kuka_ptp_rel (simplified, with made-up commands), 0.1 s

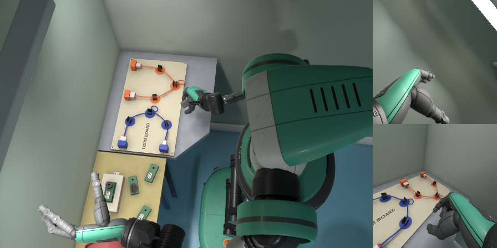R joints -34 31 -8 143 -20 -87 106, 304 -286 114, 37 13 -92, 32 -95 0, 20, tips 15 23 125, 16 71 126, 6 44 74, -10 41 66, -21 39 60. L joints 57 36 2 129 42 -85 110, 461 217 702, 65 -76 2, -76 -65 0, 96, tips 15 12 123, 21 -106 124, 4 -106 125, -13 -107 122, -28 -104 102. Torso joints 375. Base. Camera 181 371 1440, 8 -40 -91, -99 -9 -4

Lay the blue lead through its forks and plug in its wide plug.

END
